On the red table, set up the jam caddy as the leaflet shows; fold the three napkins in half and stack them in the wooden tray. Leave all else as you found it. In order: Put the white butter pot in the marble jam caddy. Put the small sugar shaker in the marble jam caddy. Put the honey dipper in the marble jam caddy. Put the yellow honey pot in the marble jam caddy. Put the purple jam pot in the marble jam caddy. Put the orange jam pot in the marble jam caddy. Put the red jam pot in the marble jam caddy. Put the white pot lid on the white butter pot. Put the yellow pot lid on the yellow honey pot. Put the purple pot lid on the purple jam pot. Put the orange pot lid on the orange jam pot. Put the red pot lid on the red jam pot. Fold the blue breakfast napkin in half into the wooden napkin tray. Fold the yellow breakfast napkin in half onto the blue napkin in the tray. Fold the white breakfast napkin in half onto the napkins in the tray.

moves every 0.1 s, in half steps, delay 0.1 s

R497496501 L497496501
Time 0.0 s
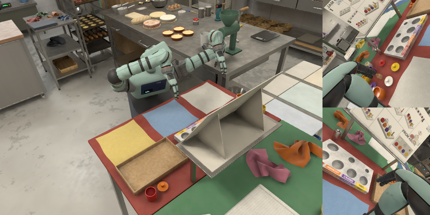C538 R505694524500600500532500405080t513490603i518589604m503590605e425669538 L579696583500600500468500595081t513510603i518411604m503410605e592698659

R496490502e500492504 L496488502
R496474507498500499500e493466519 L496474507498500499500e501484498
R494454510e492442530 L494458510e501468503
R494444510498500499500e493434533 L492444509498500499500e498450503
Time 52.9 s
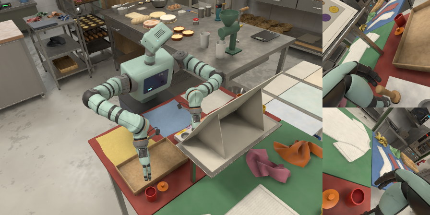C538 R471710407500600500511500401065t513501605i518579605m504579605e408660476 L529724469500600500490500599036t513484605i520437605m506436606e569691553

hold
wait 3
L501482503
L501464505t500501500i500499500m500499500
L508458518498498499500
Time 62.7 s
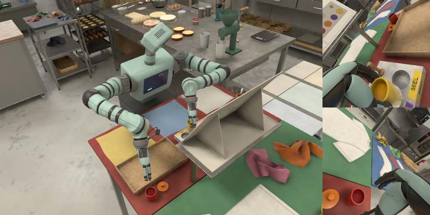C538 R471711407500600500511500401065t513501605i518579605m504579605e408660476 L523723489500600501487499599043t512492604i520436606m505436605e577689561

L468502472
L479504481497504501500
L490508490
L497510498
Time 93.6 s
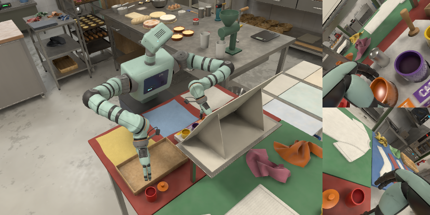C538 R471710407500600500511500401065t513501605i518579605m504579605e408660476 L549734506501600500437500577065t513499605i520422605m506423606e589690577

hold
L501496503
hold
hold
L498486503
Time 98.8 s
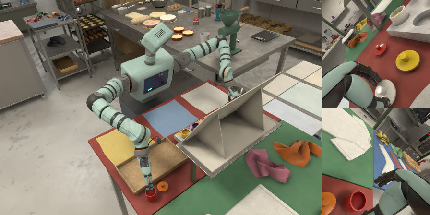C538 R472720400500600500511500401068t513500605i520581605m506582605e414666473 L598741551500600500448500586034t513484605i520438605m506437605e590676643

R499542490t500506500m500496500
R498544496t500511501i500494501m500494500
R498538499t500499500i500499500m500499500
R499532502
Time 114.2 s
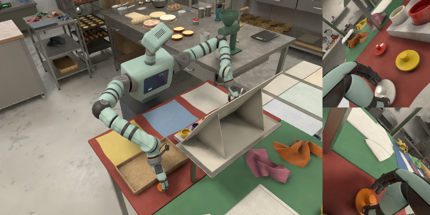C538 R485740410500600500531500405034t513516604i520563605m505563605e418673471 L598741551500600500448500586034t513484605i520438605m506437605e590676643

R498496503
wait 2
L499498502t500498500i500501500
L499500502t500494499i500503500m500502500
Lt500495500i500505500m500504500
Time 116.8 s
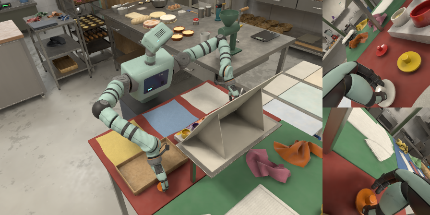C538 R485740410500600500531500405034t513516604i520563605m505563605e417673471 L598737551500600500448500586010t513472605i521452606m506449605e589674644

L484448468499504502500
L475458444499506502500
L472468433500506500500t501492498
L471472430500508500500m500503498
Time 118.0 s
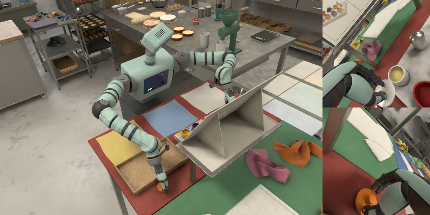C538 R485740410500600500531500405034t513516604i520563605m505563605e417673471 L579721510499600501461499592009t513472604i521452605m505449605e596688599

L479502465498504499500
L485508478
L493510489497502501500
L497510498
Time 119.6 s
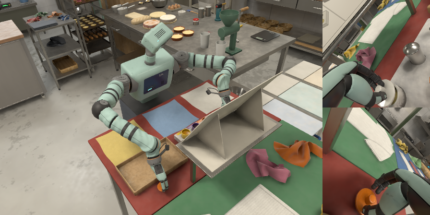C538 R485740410500600500531500405034t513516604i520563605m505563605e417673471 L575724503499600500464500593009t513472604i521452605m505449605e595691593

L496504502
L499504502
L501504503
L499504502
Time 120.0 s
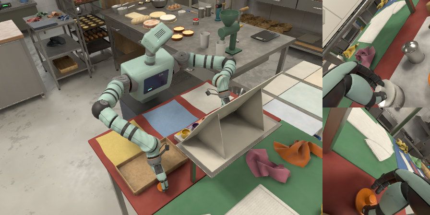C538 R485740410500600500531500405034t513516604i520563605m505563605e417673471 L575726503500600500464500593009t513472604i521452605m505449605e595692593

L498504503
L498504503
L499504502
L499504502
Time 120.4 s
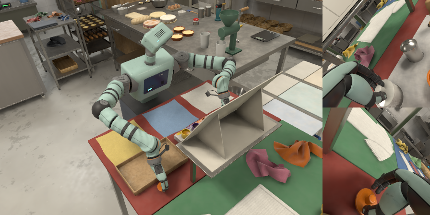C538 R485740410500600500531500405034t513516604i520563605m505563605e417673471 L575728503500600500464500593009t513472604i521452605m505449605e595693593

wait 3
Lt501496499i499503499m500502499
L499498502t499500500i500501500m500501500
Lt500501500i500499500m500499500
Lt500501500i500498500m500498500
Lt500502500i500497500m500497500
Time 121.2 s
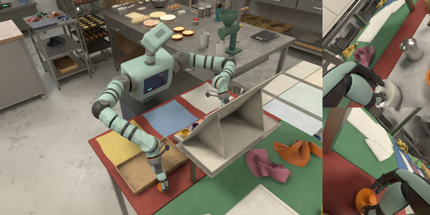C538 R485740410500600500531500405034t513516604i520563605m505563605e417673471 L575728502500600500464500593012t512474604i521451605m505448605e595693593

Lt500503500i500497500m500497500
Lt500508500i500489500m500491500
Lt501509500i500488500m500491500
Li499491500
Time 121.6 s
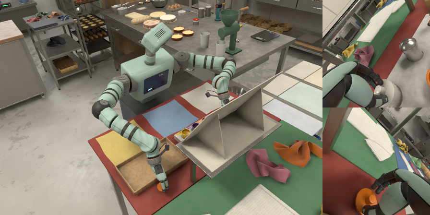C538 R485740410500600500531500405034t513516604i520563605m505563605e417673471 L575728502500600500464500593028t512481604i521441606m505440605e595693593

hold
Lt500501500
hold
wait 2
L501486503
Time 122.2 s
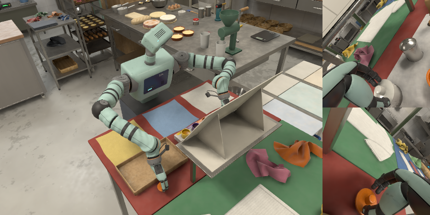C538 R485740410500600500531500405034t513516604i520563605m505563605e417673471 L575728502500600500464500593034t513484604i520438606m505438605e595693593

L500474504
L500464512
L501462522500498500500
L506476541500496500500
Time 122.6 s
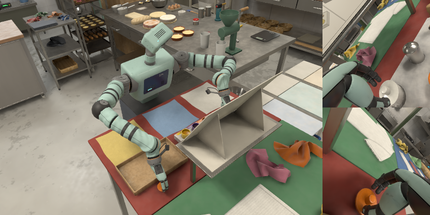C538 R485740410500600500531500405034t513516604i520563605m505563605e417673471 L575722505500600500464500593034t513484604i520438606m505438605e596689595

L511492557500496500500
L513502565500496500500
L512504567500494500500
L513504565500494500500
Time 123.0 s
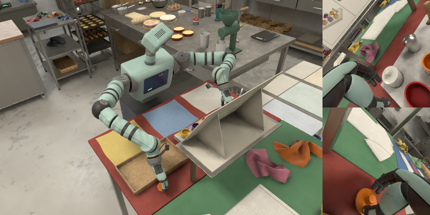C538 R485740410500600500531500405034t513516604i520563605m505563605e417673471 L578722518501600499460501592034t513484604i520438606m505438605e597686609

L511504564502496501500
L511508564502494501500
L513516561
L510532550502498501500
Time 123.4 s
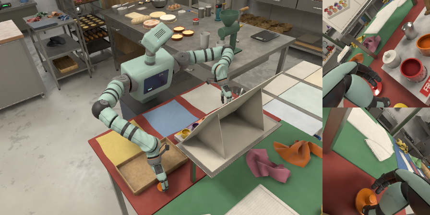C538 R485740410500600500531500405034t513516604i520563605m505563605e417673471 L581725532501600500457501590034t513484604i520438606m505438605e597683624

L507544539
L505546524
L501542510
L500534504
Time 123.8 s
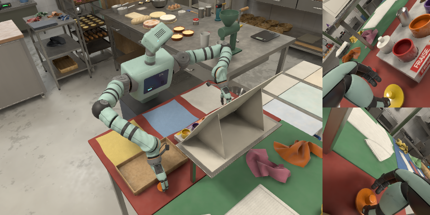C538 R485740410500600500531500405034t513516604i520563605m505563605e417673471 L582735537500600500457500590034t513484604i520438606m505438605e596685629

L498526503
L497518501
L499512502
L499504502
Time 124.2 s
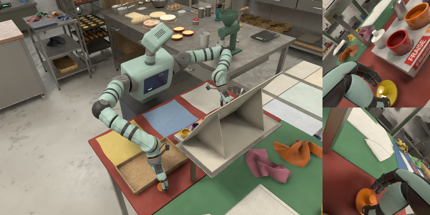C538 R485740410500600500531500405034t513516604i520563605m505563605e417673471 L582740538500600500456500590034t513484604i520438606m505438605e596688629

hold
hold
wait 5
L498500499t500498500i500501500
L498502499498498499500t500494499i500503499m500502500
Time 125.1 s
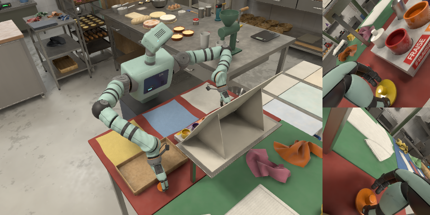C538 R485740410500600500531500405034t513516604i520563605m505563605e417673471 L582740537500600500457500590034t513484604i520438606m505438605e596688629

L497502501t500495500i500505500m500504501
Lt500497500
Li500501500m501500500
Lt500494499i500503499m500503499
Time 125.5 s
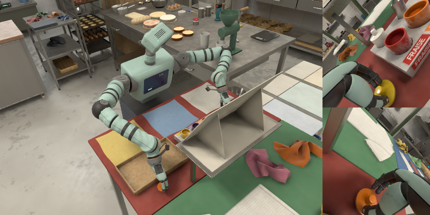C538 R485740410500600500531500405034t513516604i520563605m505563605e417673471 L582741537500600500456501590026t513479604i520442605m505441606e596688629

Lt500497500i500505500m500506500
Lt500497500i500504500m500505500
Lt500498500i500504500m500505500
Lt500497500i500505500m500505500
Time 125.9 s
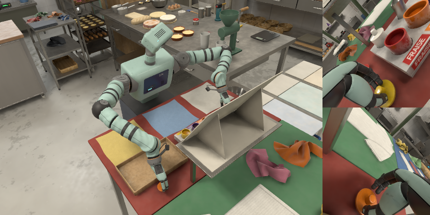C538 R485740410500600500531500405034t513516604i520563605m505563605e417673471 L582741537500600500456501590017t513475604i520447605m505446605e596688629

Lm500505500
Lt500497500i500504500m500505500
Lt499502500i500505500m500501500
Lt499501500i500502500m500501499
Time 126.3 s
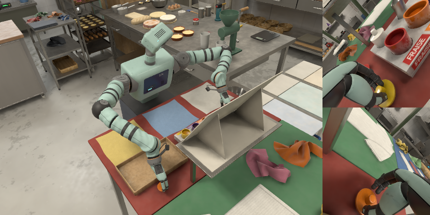C538 R485740410500600500531500405034t513516604i520563605m505563605e417673471 L582741537500600500456501590012t513474604i520451606m505450606e596688629

Lt500496499m500503499
Lt501491498i499501499m500504499
Lt501493498m500502499
Lm500503499
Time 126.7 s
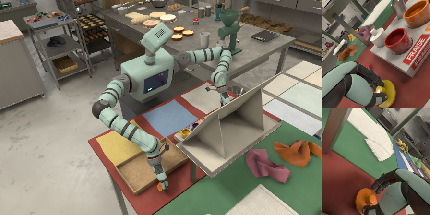C538 R485740410500600500531500405034t513516604i520563605m505563605e417673471 L582741537500600500456501590010t513473604i520451605m505451606e596688629

Li500503499
Lt500495499
hold
hold
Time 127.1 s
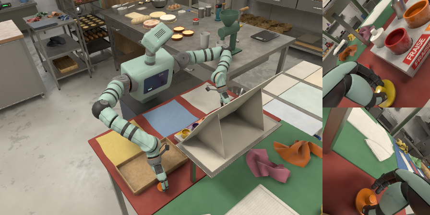C538 R485740410500600500531500405034t513516604i520563605m505563605e417673471 L582741537500600500456501590010t513474604i520452605m506451606e596688629

L499482502
L499464502
L499448502
L496436500
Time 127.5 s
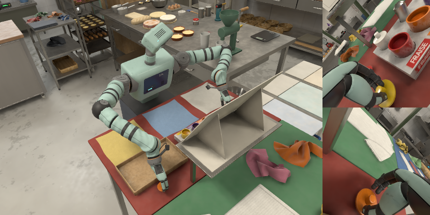C538 R485740410500600500531500405034t513516604i520563605m505563605e417673471 L582735537500600500456501590010t513474604i520452605m506451606e596685629

L484432488500504500500
L467438474500506500500
L451460460502508501500
L439480450501510503500
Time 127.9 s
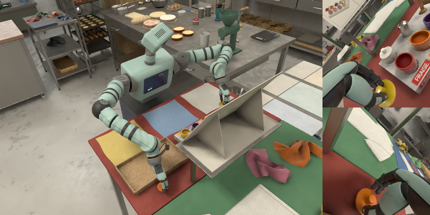C538 R485740410500600500531500405034t513516604i520563605m505563605e417673471 L575723532500600500459500591010t513474604i520452605m506451606e597683621

L433488447499510502500
L432490449498512499500
L431490448498512499500t501493498m500504498
L432492446499510502500i499503499
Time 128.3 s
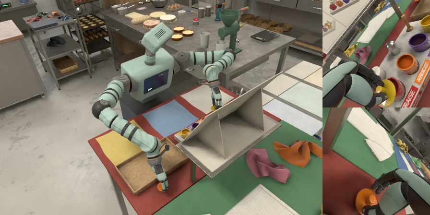C538 R485740410500600500531500405034t513516604i520563605m505563605e417673471 L561721519500600500467500595010t513473604i520452605m506451606e597686602

L433492447499510502500t501492498
L433492447500512500500m499504498
L432496449500512500500
L432496449497510501500
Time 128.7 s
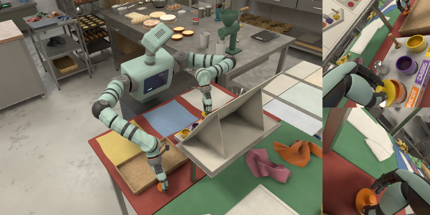C538 R485740410500600500531500405034t513516604i520563605m505563605e417673471 L545720507500600501476499597010t514473604i520452605m505451605e592687583

L433496447497510501500
L433498447499510502500
L432496449497510501500
L434498450497510501500
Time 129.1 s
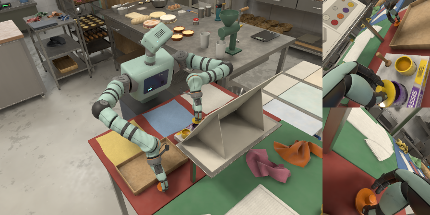C538 R485740410500600500531500405034t513516604i520563605m505563605e417673471 L530720495500600501483499599009t514473604i520452605m505451605e582687567

L443498455497508501500
L454498464497508501500
L466502475
L479508485499504502500
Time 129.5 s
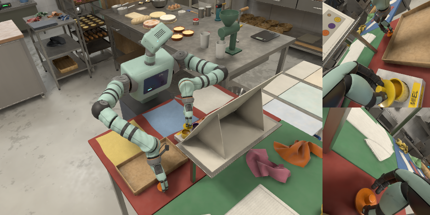C538 R485740410500600500531500405034t513516604i520563605m505563605e417673471 L519721486500600500488499599009t514473604i520452605m505451605e574688557

L488510493t499494498m500503499
L497512498t499495499m500502499
L501506503498500499500
Li499502499
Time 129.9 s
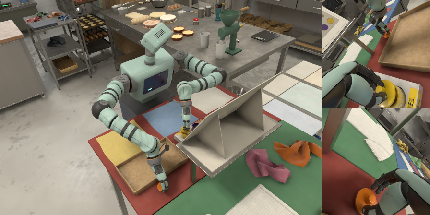C538 R485740410500600500531500405034t513516604i520563605m505563605e417673471 L518724485499600500490500599010t513473604i520452605m505451605e572690556

L501496503m500503499
hold
hold
hold
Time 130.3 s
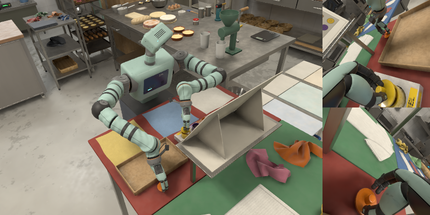C538 R485740410500600500531500405034t513516604i520563605m505563605e417673471 L518724485500600500490500599010t513473604i520451605m505451605e572690556

hold
L501496505
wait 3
L501498503
L501500503
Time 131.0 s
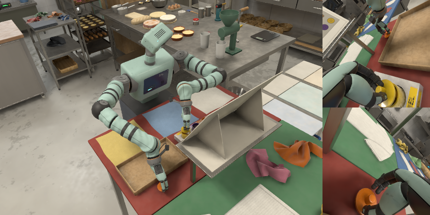C538 R485740410500600500531500405034t513516604i520563605m505563605e417673471 L518724485500600500490500599010t513473604i519451605m505451605e573690556

L501502503
L499504502
L499504502
L501504503
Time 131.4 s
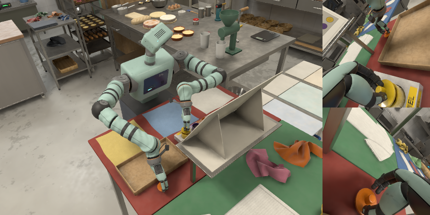C538 R485740410500600500531500405034t513516604i520563605m505563605e417673471 L518725485500600500490500599010t513473604i519451605m505451605e572691556

L501504503
L501502503
L500502504
L500504504
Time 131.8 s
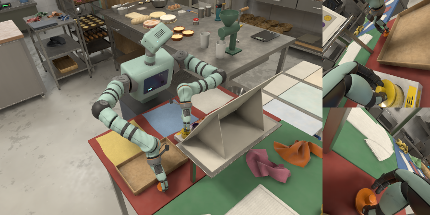C538 R485740410500600500531500405034t513516604i520563605m505563605e417673471 L518727485500600500490500599010t513473604i519451605m505451605e573692556

L501504503
L501504503
hold
L500500504
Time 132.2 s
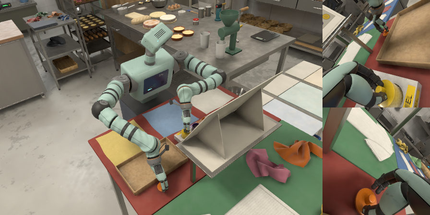C538 R485740410500600500531500405034t513516604i520563605m505563605e417673471 L518728485500600500490500599010t513473604i519451605m505451605e573693556

Lt500493498
Li500503499
Lt500492497m500504498
L501496503
Lt500492498
Lm500504499
hold
Lt500495499i500502500m500502500
Lt500499500i500501500m500501500
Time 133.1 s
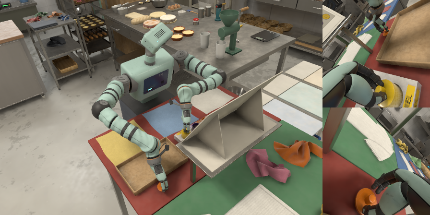C538 R485740410500600500531500405034t513516604i520563605m505563605e417673471 L518728485500600500490500599011t513474605i520451605m505450606e573692557

Lt500501500i500499500m500500499
Lt500502499i500498499m500499499
Lt500502499i500497499m500498499
Lt500503500i500497500m500497500
Lt500507500i500491500m500491500
Lt500509501i500489501m500489501
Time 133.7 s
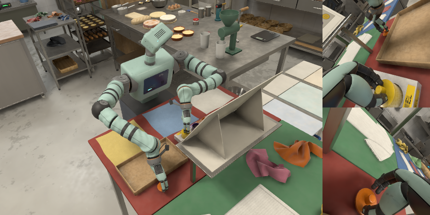C538 R485740410500600500531500405034t513516604i520563605m505563605e417673471 L518728485500600500490500599019t513477604i520446605m505446605e573692557

Lt500506500m500491500
hold
Lt500501500
hold
hold
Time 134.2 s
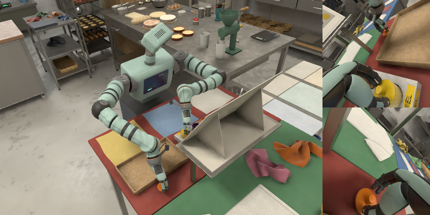C538 R485740410500600500531500405034t513516604i520563605m505563605e417673471 L518728485500600500490500599034t513484604i520438606m505437605e573692557

hold
L501482503
L501466505
L514460515500498500500
L531462530500494500500
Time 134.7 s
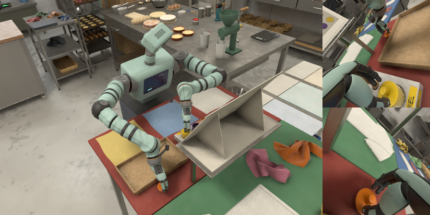C538 R485740410500600500531500405034t513516604i520563605m505563605e417673471 L519723486500600500489500599034t513484604i520438606m505437605e574689557

L552474546500492500500
L565488559500490500500
L571496564500488500500
L574496564501488498500
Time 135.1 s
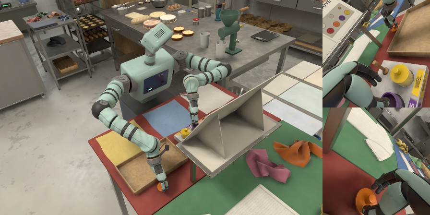C538 R485740410500600500531500405034t513516604i520563605m505563605e417673471 L533719497500600499482501598034t513484604i520438606m505437605e584686570

L575496562503488499500
L576498560503488499500
L578502557503488499500
L580502553502490501500
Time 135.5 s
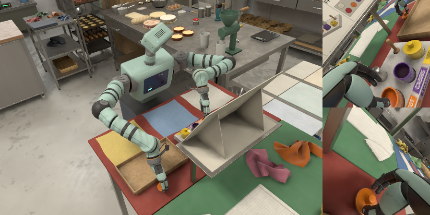C538 R485740410500600500531500405034t513516604i520563605m505563605e417673471 L550720510500600500473500596034t513484604i520438606m505437605e593685588

L581502552500490500500
L580502553501488498500
L580500553503488499500
L579502551502490501500
